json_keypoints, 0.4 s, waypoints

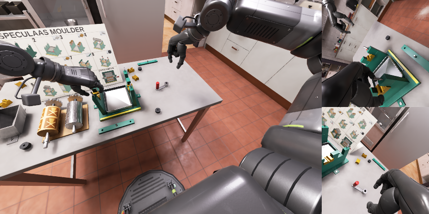R 507 -278 1012, 0 -1 -100, 99 16 0, 22, tips 15 21 124, 15 73 125, 7 44 74, -10 40 66, -21 39 59. L 538 77 925, 32 0 -95, 2 100 0, 22, tips 16 -21 124, 15 -73 125, 7 -43 74, -10 -41 64, -21 -39 59. Base. Camera 141 -34 1266, 53 -29 -80, -40 -91 6
{"right": {"points": [507.0, -277.6, 1131.7, 485.9, -281.7, 1011.8, 527.4, -274.8, 1011.6], "thumb": [15.2, 21.0, 123.9], "index": [15.4, 72.6, 125.3], "middle": [6.6, 43.5, 73.7], "ring": [-9.6, 40.3, 65.9], "little": [-21.3, 39.3, 59.3]}, "left": {"points": [500.4, 77.1, 1039.1, 538.9, 97.7, 925.4, 538.1, 55.7, 925.2], "thumb": [15.6, -21.0, 124.4], "index": [15.4, -72.7, 125.2], "middle": [6.5, -43.3, 73.8], "ring": [-9.9, -41.3, 63.8], "little": [-21.2, -38.9, 58.7]}, "base": [0.0, 0.0, 0.000]}

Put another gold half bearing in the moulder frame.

{"right": {"points": [506.8, -277.5, 1131.7, 485.7, -281.8, 1011.8, 527.4, -274.8, 1011.7], "thumb": [15.4, 21.7, 123.9], "index": [15.4, 71.8, 125.3], "middle": [6.6, 43.6, 73.8], "ring": [-9.6, 40.3, 66.1], "little": [-21.3, 39.5, 59.4]}, "left": {"points": [500.3, 76.9, 1066.4, 538.7, 97.7, 952.7, 538.0, 55.6, 952.5], "thumb": [14.6, -21.0, 124.4], "index": [15.5, -73.0, 125.2], "middle": [6.5, -43.4, 74.0], "ring": [-9.9, -40.3, 65.4], "little": [-21.3, -39.0, 59.5]}, "base": [-0.1, 0.1, 0.000]}
